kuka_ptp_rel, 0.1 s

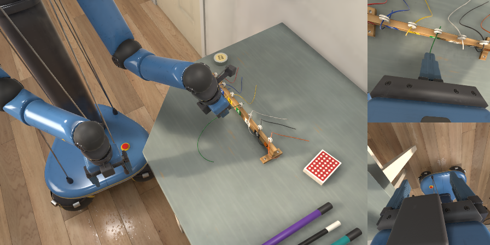R joints -36 31 68 0 -99 36, 515 99 806, 0 0 -100, 0 -100 0, 94. L joints 23 20 94 -22 -106 -115, 497 483 869, -4 37 -93, 99 11 0, 0. Torso joints 644. Camera 1013 194 1676, -55 17 -82, 40 91 -8

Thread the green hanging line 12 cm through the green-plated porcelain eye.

L: PTP_REL {A1 0.24, A2 -1.71, A3 1.54, A4 -1.36, A5 3.52, A6 -3.79}
